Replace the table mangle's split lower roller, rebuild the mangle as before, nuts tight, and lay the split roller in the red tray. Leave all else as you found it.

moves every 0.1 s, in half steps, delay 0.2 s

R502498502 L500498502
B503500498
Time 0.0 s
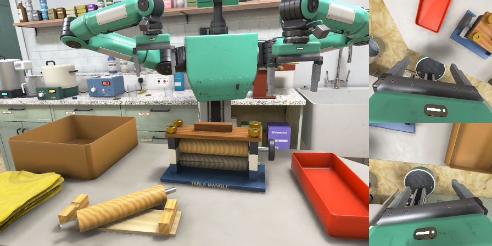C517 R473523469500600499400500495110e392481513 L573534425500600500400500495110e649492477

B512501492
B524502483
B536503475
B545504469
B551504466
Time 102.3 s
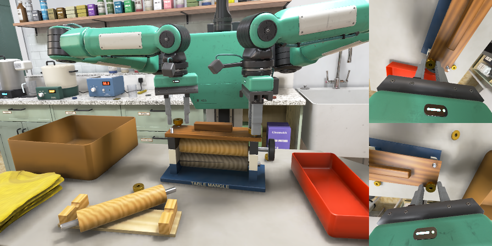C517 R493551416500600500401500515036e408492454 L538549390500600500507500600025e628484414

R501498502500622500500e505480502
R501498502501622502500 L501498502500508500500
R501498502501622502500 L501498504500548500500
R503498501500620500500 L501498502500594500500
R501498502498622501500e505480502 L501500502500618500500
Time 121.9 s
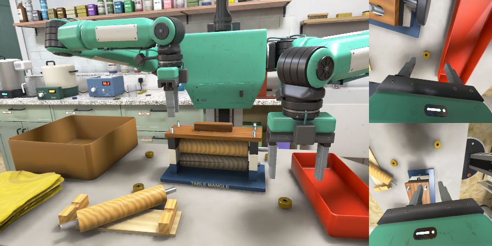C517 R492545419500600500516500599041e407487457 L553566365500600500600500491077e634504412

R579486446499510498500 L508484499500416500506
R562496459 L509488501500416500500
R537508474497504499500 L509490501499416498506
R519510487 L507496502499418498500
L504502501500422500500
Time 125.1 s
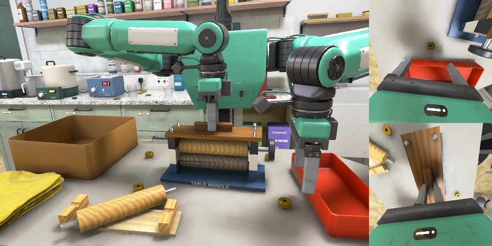C517 R515551403499600500525500597017e430488439 L557566365500600500526500596096e637502413

R501444515
R502456535
R504474558
R507494580e487488511
R510512594e489490510
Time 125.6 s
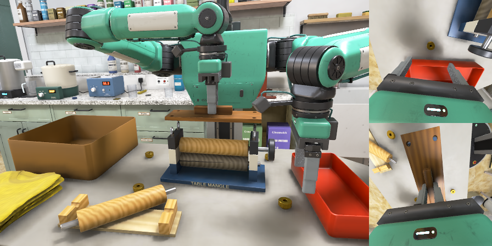C517 R516541407499600499526501597017e430484441 L557566365500600500526500596096e637502413

R510534592
R509550580
R507566561
R506578547
R503584531500502500500
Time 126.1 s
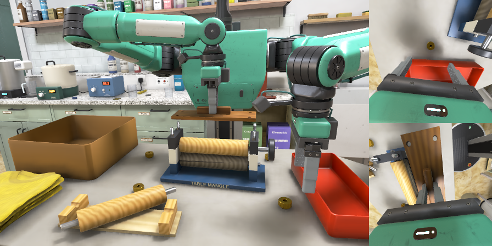C517 R518551430500600500525501597017e428484442 L557566365500600500526500596096e636502413

R501584521e509540484
R500582513
R500580506
R501564502
R501546502
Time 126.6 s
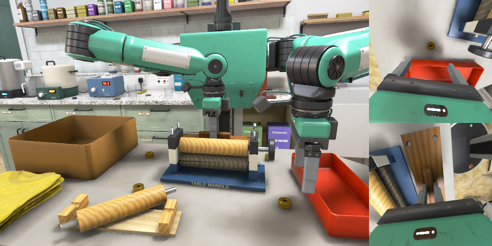C517 R519572435500600500526500597017e429493439 L557566365500600500526500596096e636502413

R499530503
R499520503
hold
hold
hold
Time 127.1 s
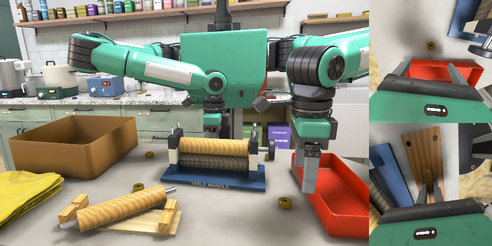C517 R519581435500600500526500597017e430500437 L557566365500600500526500596096e636502413

R500498500
hold
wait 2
R499500504500500500516
hold
hold
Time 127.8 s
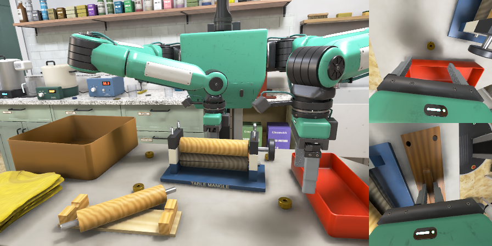C517 R519581435500600500526500597017e430501437 L557566365500600500526500596096e636502413

hold
hold
L499488503
L498474505
R499486503 L492454518
R499470503500500500505 L481436536
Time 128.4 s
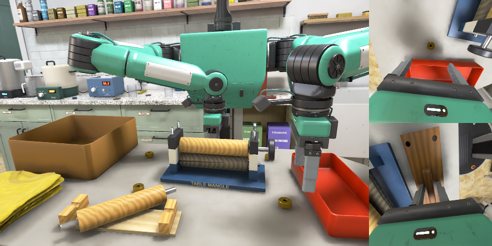C517 R519582435500600500526500597033e430501437 L557565365500600500526500596096e637502413

R492444496 L470432558
R483422489500500500515 L462438573
R468412475 L456448584
R453412464500500500516 L453458589
R443420452e451464541 L456476584
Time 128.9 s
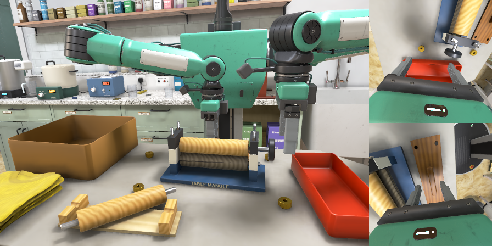C517 R517569433500600500526500597052e428495439 L550550378500600499526501596096e636495414

R436426444500500500517e452468543 L459488576
R432436441 L471504555
R432442441500498500512 L484518531
R438462446 L494518513
R447486453500500500500
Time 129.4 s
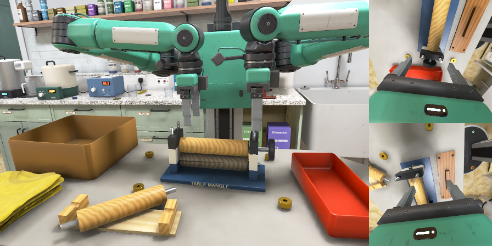C517 R501549419500600500526500597095e415486450 L540547396500600499526501596096e632490413

R463510468
R482524485
R494522496
R500510500
hold
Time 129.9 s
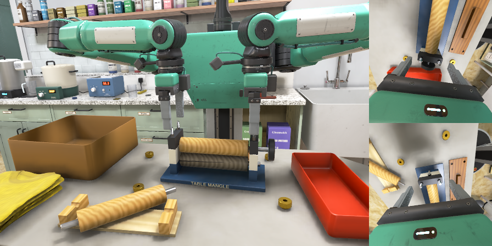C517 R490549409500600500526500597097e409488454 L540549397500600500526500596096e632491413

hold
hold
R501508504 L503510501
R503520503500500500497 L503522501500500500497
R503534501 L503534501
R503542501 L501540502500502500500e496516495
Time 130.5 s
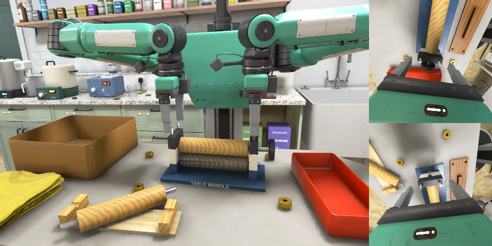C517 R490551409500600500526500597096e409489454 L540550396500600500526500596096e632492413

R501538502 L501540502
R499528504500500500490 L501528502500500500490
R499516503 L499516504
R501508502 L501508504
hold
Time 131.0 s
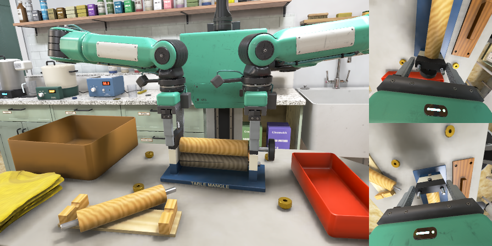C517 R490561409500600500526500597084e409494453 L540559396500600500527500596083e632496412

hold
R501498502500500500480 L501498502500500500480
hold
hold
hold
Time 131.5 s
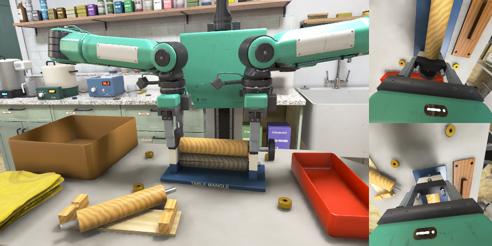C517 R490561409500600500526500597075e409495453 L540560396500600500527500596075e632496412

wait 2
R501482504 L501482502
R501464504e501480504 L501464502
R501444504e502472506 L501446502
R501432502e503468508 L499436503
R499428504e503468508 L501434504500502500500
R498436511 L506442506500506500500
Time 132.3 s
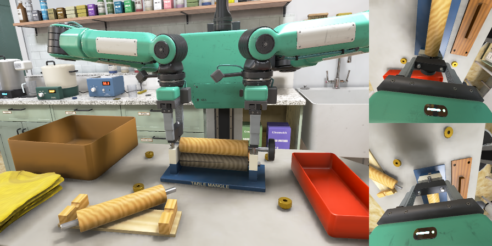C517 R491555409500600500526500597075e409491453 L540554396500600500527500596074e632493413

R492458532 L522460513500518500500
R486486556 L538484525500532500500
R482514574 L560506536500548500500
R480538586 L573526544500560500500
R478558586500500500500e460524538 L583540547500568500500
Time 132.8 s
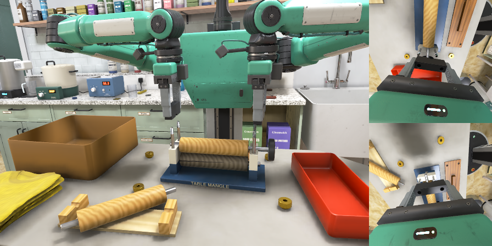C517 R488543417500600500526500597075e404486460 L546542400500600500543500590074e640490417

R479570578 L583546549500570500500
R483580566 L583552549500570500500e580536546
R488586551501500502500 L578554546500566500500
R492592532 L570562543500558500500
R495590521 L560570536500550500500
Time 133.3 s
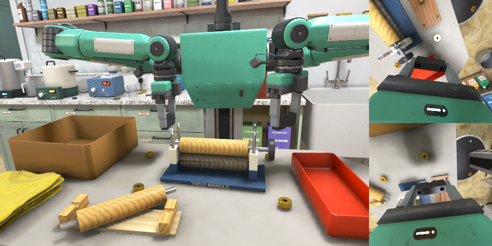C517 R483561437500600500526500597075e396495467 L567554412500600500588500548074e661499428

R498578511e497538492 L546580528502540499500
R498558507 L531580521500528500500
R499538503 L517570513499514498500e509528507
R501524502 L506552506499506498500e501518497
L501536502500502500500e497514497
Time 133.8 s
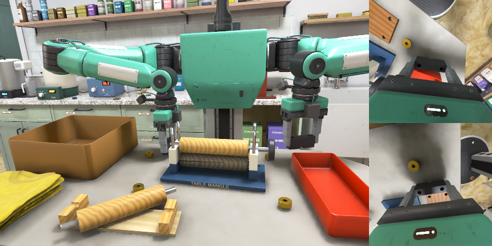C517 R482580441500600500525500597075e396503466 L579572419500600500599500514074e671509436

L501524502
R499506503498502501500 L501512502
hold
hold
R500498500500500500500 L500498500500500500500
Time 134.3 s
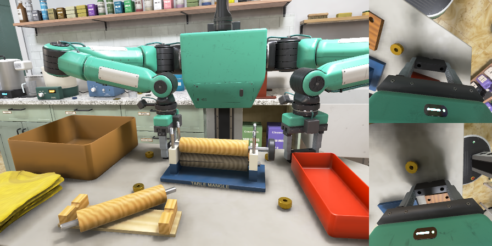C517 R483582441500600500526500597075e396505465 L580581420500600500599500511074e671512436

hold
hold
hold
R499500504500500500517 L499500503500500500517
hold
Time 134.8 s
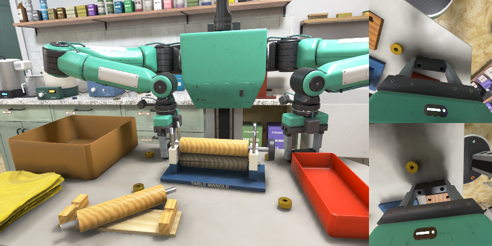C517 R483582441500600500526500597075e396505465 L580581419500600500599500511074e671512436

hold
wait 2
L501496502
R500498500
R500486500498500501500 L499486503
R501472502 L499474503
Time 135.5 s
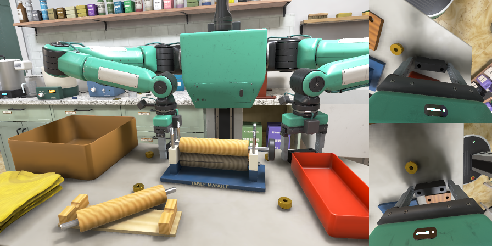C517 R482583441500600500526500597092e396505465 L580581419500600500599500511091e671512435

R499446503 L499462503500496500500
R499424503 L501456502500490500500
R504404499e501448510 L501456502500472500500
R511398494500500500495e510444503 L501460502500450500503
R522402479e523448488 L501468502500434500500
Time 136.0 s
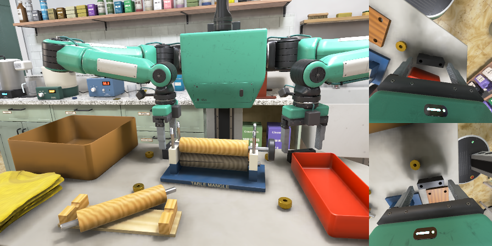C517 R482572441500600499526501597092e395500467 L580574419500600500599500515091e671509436

R536412464502500499495e535452473 L500474500500426500500
R551430446 L500480500499422498500
R562452435500500500494 L500484500499422498503e497488497
R569478426 L499488503500424500500
R571496426500500500494 L501492502500430500500
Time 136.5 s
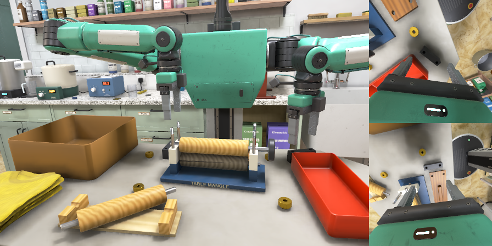C517 R490549433500600500527500596082e402486463 L580566419500600500575500566094e671506437

R569508426 L501500502500446500500
R571514424499500498496 L499506503500464500500
R566520428 L499506503500482500500
R560526436
R543528453
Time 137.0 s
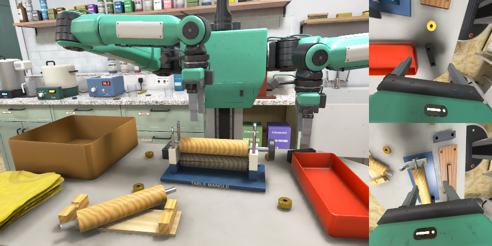C517 R508547413500600500526500596066e421485446 L580566419500600500529500596097e672505437

R524528472 L499498504500500500500
R507518489
R500506500
hold
hold
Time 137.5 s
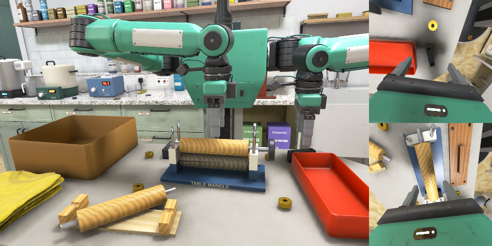C517 R518554402500600500526500596066e433489438 L581566419500600500526500596097e672506437

L498498501
hold
hold
hold
hold
hold
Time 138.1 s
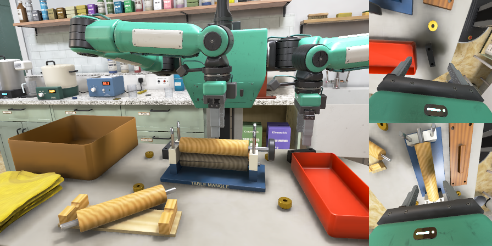C517 R518554402500600500526500596066e433489438 L580566419500600500526500596097e672506437

R497500503 L497498503
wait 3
R496508501500500500496e504500499
R496522501500498500494
R496538501
R496548501
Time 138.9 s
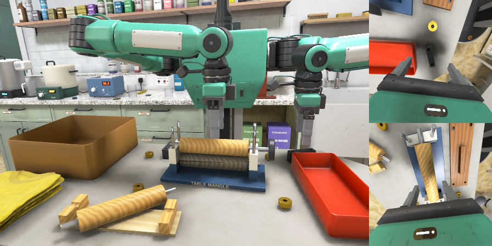C517 R518555402500600500526500597060e432489438 L580566419500600500526500596097e671506437

R496544501
R499530503500500500489
R499516503
R499508503
hold
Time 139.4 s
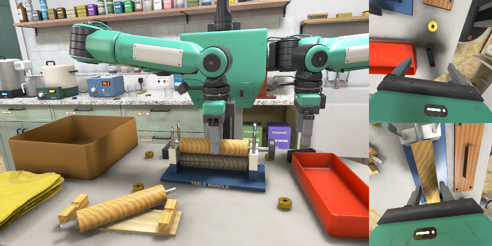C517 R517565402500600500525500597049e433494437 L580566419500600500526500596097e671506437

hold
R496498501500500500480
hold
hold
R499498503
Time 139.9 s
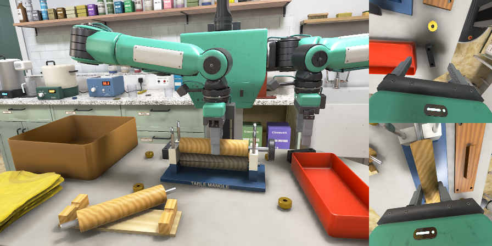C517 R517566402500600500525500597040e433495437 L580566419500600500526500596097e671506437

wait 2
R499484503
R499468503
R499442503
R499424503
R499414503
R499416498500502500500e505458509
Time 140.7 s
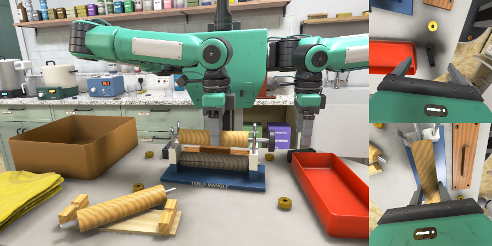C517 R517558402500600500525500597040e432492437 L580566419500600500526500596097e671506437

R502434482499506498500e512466504
R506458462499510498500
R508490440499516498500
R512514421499522498500
R514536414497524499500
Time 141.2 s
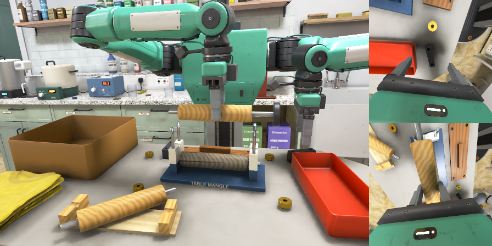C517 R518542396500600500531500595040e434483439 L580566419500600500526500596097e671506437

R512548415497522499500
R511558424497520499500
R510568433497520499500
R508574446497516499500
R504582456499512498500
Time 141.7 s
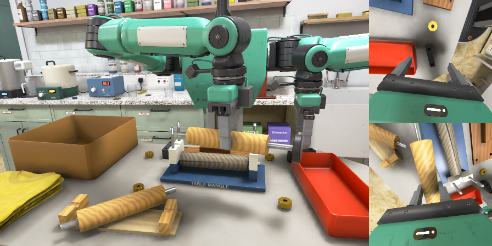C517 R521554374501600499549500587040e446491432 L580566419500600500526500596097e671506437

R502582470499508498500
R500582483497506499500
R502568493
R500548500
R499530503
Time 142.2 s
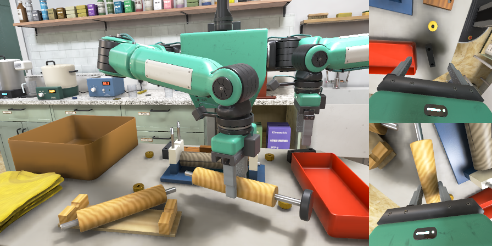C517 R523575364502600498556500583040e454504428 L580566419500600500526500596097e671506437

R499520503
R499508503
hold
hold
R498498501
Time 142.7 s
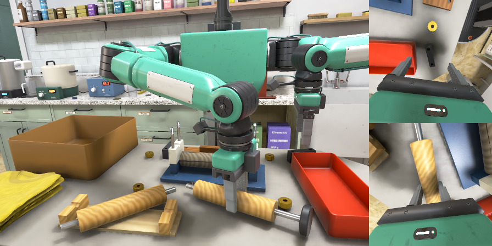C517 R523581364502600498556501583040e454508428 L580566419500600500526500596097e671506437

hold
hold
hold
R499496503
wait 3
R499496503500500500516 L497496503
R499498503 L491484499
L483470493
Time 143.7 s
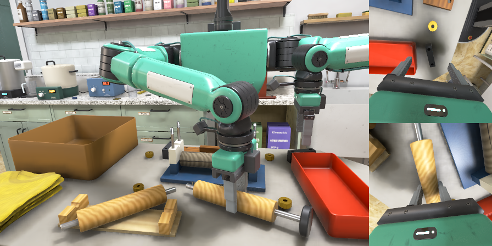C517 R523581364502600498556501583040e454508428 L580566419500600500526500596097e671506437

R498500505 L461456480
R498498505 L440446468
R497484503 L424442459
R497466503 L416444456
R498450505 L414448454
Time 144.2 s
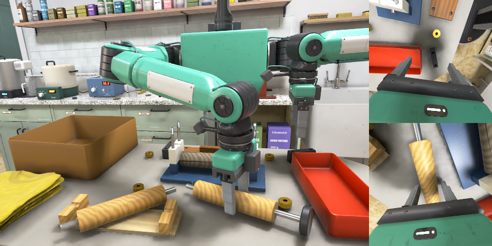C517 R523581364502600498556501583056e454508428 L573558415500600500526500596097e664502430

R495440510500500500506 L411452453e410468451
R480436526500494500500 L414470454
R464436547500490500508 L416490456
R451438564501486502500 L433524467
R444440575501484502508 L454548478498502501500
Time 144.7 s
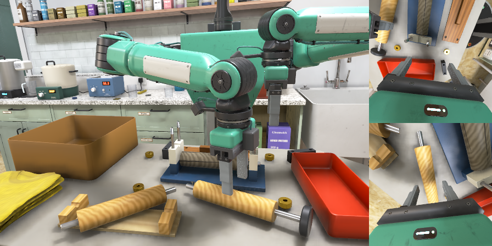C517 R520567368502600498554501584070e447499430 L548545401500600501526499596097e638494415

R442442582501482502500 L477552489
R439442585501482502508 L490542497
R437446586503482501500 L498522501
R437452586503482501509e427472551
R437468586503480501500 L501500502
